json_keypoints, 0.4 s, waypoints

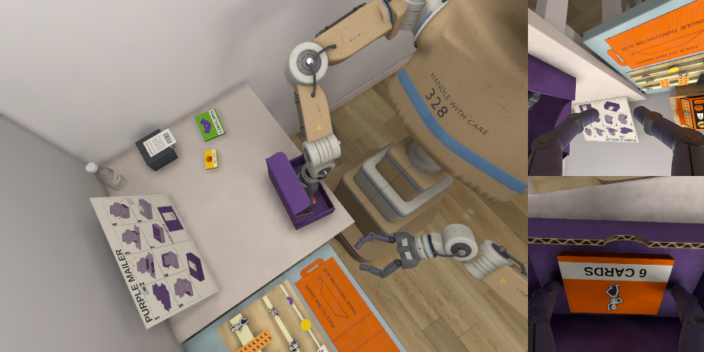R 429 -139 20, 23 -3 -97, 14 99 0, 126, tips 0 -73 146, 0 73 147. L 408 135 121, 76 -37 -54, 44 90 1, 40, tips 0 29 146, 0 -28 147. Base. Camera 619 66 971, -12 -32 -94, -84 54 -7
{"right": {"points": [402.2, -135.6, 137.3, 418.7, -211.4, 20.2, 439.8, -66.8, 20.7], "thumb": [0.0, -73.4, 146.5], "index": [0.0, 73.0, 147.1]}, "left": {"points": [317.7, 178.8, 186.2, 421.6, 161.5, 121.5, 395.2, 108.1, 120.7], "thumb": [0.0, 28.6, 146.1], "index": [0.0, -27.6, 146.6]}, "base": [0.0, 0.0, 0.000]}

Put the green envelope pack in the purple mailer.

{"right": {"points": [376.8, -132.9, 229.6, 393.3, -208.8, 112.6, 414.3, -64.2, 112.9], "thumb": [0.0, -73.2, 146.4], "index": [0.0, 72.3, 147.2]}, "left": {"points": [317.7, 178.8, 186.3, 421.6, 161.4, 121.6, 395.2, 108.1, 120.8], "thumb": [0.0, 28.7, 145.6], "index": [0.0, -27.2, 146.5]}, "base": [0.0, 0.0, 0.001]}
